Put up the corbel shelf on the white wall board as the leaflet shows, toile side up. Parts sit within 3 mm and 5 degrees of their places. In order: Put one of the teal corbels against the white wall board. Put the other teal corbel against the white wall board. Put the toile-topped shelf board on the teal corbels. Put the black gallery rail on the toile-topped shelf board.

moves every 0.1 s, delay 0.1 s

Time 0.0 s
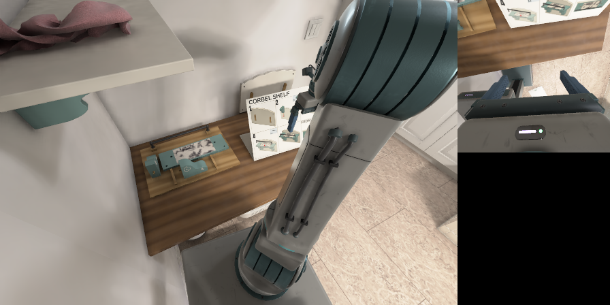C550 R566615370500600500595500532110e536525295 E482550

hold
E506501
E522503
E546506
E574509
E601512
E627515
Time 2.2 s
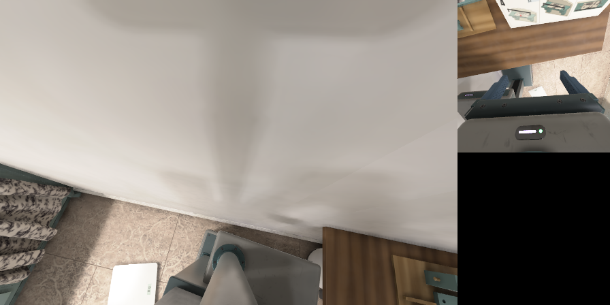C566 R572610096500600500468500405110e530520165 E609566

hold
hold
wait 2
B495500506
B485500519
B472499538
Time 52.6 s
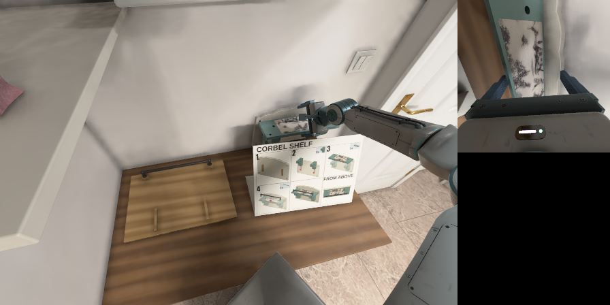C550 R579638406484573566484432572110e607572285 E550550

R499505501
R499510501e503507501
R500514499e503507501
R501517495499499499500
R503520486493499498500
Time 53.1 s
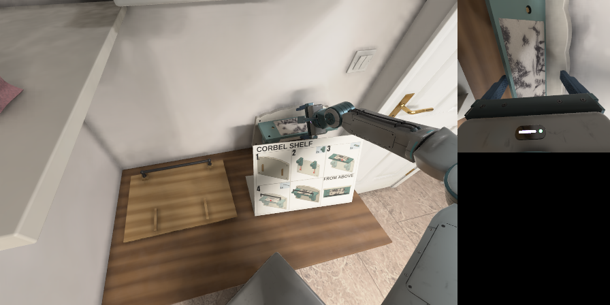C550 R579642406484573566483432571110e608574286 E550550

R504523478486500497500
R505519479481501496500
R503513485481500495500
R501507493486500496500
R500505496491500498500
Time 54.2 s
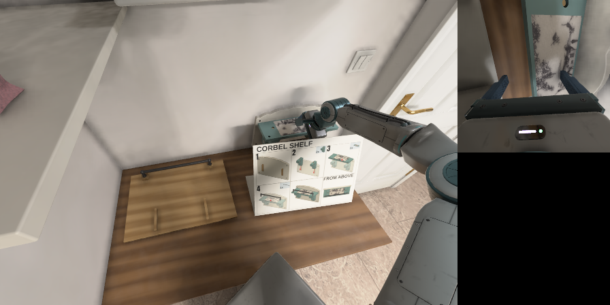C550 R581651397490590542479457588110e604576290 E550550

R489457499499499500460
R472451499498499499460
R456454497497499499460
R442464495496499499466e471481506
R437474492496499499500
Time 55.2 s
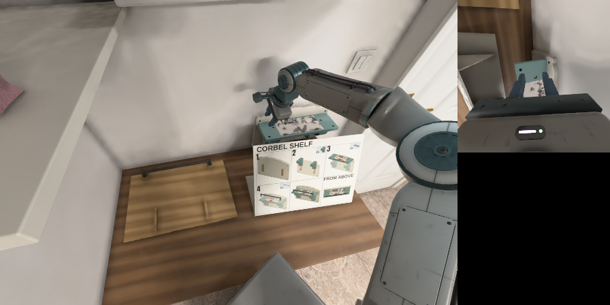C550 R537626392491594533476466591036e580561295 E550550

R433519485497500499500e466506514
R434523485e464508515
R436526485498500499500
R438529485
R438531485498501500500
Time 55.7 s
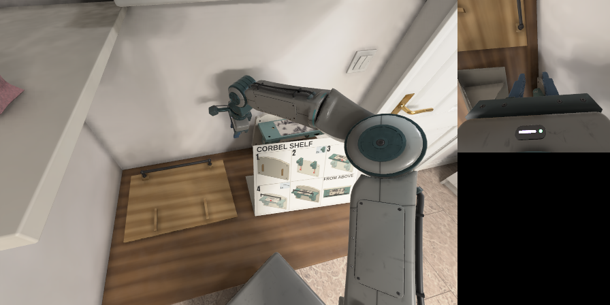C550 R503636385492595529476470592036e562564301 E550550

R439533485
R440534486499501499500
R441536487499501499500
R441536487499501499500e454530509
R448533489
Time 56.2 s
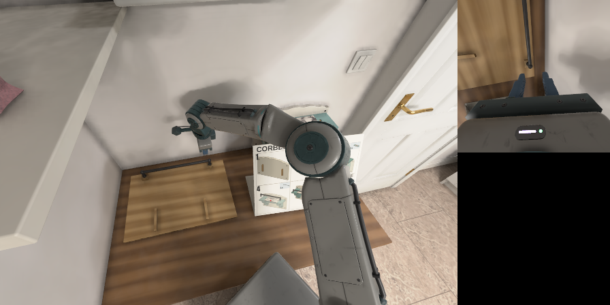C550 R470655377494596526477474594036e535577308 E550550

R456528491500501500500
R469520494
R480512496500501500500
R492505499
R498501499
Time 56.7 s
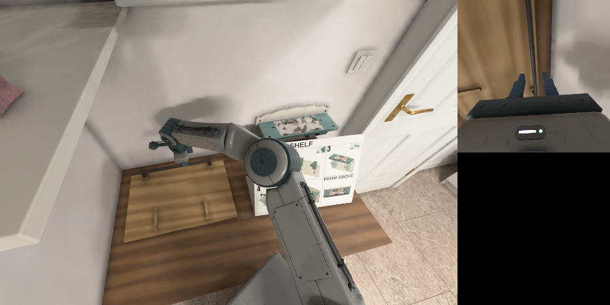C550 R453665374494597525479474594036e523585309 E550550

hold
hold
hold
hold
R500504501
R500509503
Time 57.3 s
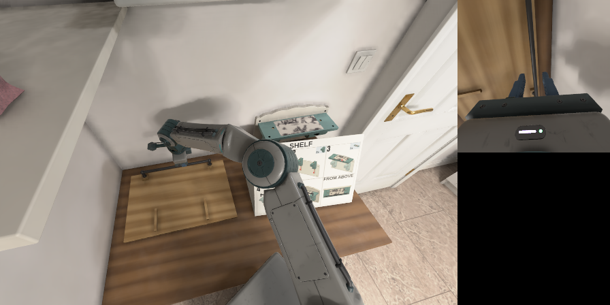C550 R452666374494597525479474594036e522586309 E550550

R500518505
R499525507
R499528507
R498527507
R499520505
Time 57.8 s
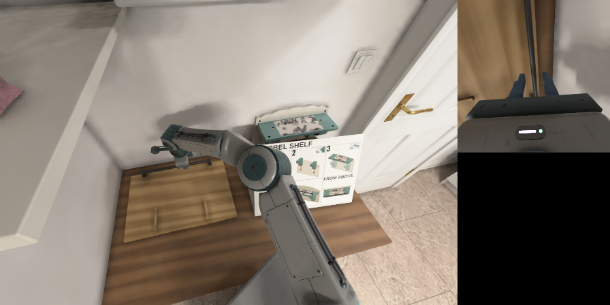C550 R452675377494597525479474594036e520592310 E550550

R499513503500500500464
R500506502
hold
hold
hold
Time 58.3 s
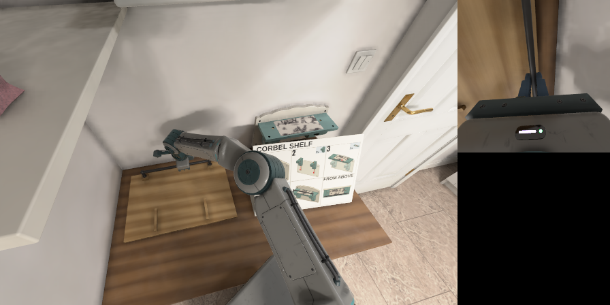C550 R451681378494597525479474594011e518597311 E550550

hold
R500495500
R501487500
R503473501
R509462501e514480499
R523454503e526471499
R537451505500500500500
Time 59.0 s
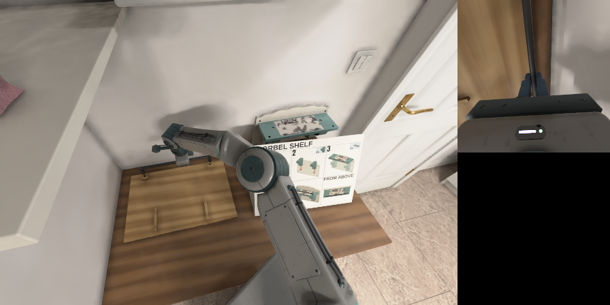C550 R453672379494597525479474594011e521592310 E550550

R547451507
R551455507500500499500
R556459508
R558462508500500499500
R560465509
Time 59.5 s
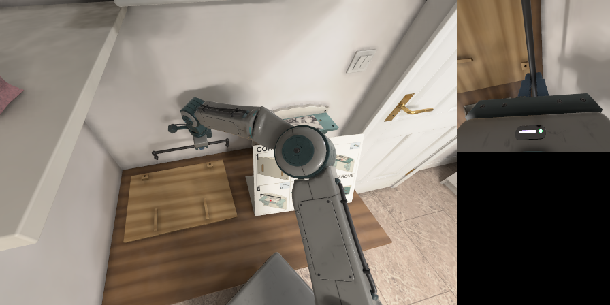C550 R479647382495596526478474594011e544571306 E550550

R561469510500500499500e541481489
R562472510e541485489
R564475511e539488489
R565478511e537491488
R566482512e536495489
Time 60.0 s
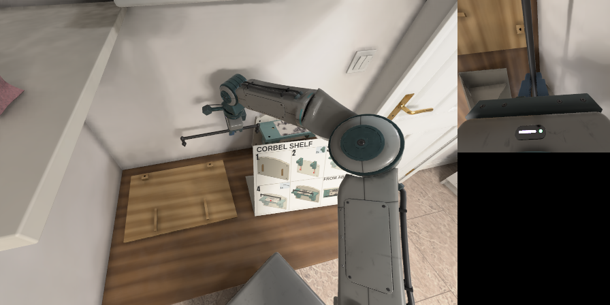C550 R510633387496596526478473594011e564564301 E550550

R567487512e534498490
R567490513e532501491
R567494513e531505493
R567498513e530509495
R568503513
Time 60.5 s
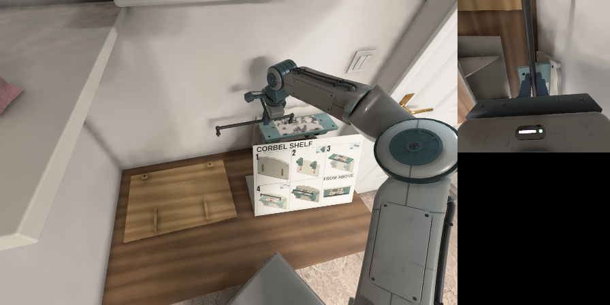C550 R540627392496596526478474594011e577564297 E550550

R568506512500500501500
R567509512
R565512511
R558513510
R548512508499500501500
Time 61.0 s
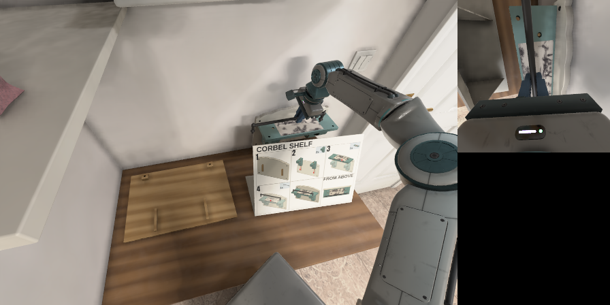C550 R574630398495596526478473594011e590572297 E550550

R534508506
R521505503
R509502501
R503500500
hold
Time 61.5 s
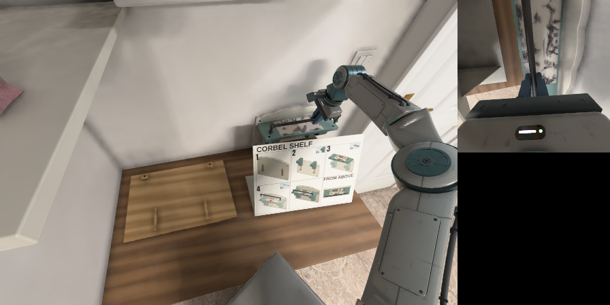C550 R590634401494597525478474594011e594579299 E550550

hold
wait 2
R499505500501501500500
R498511500
R499515499
R500514499
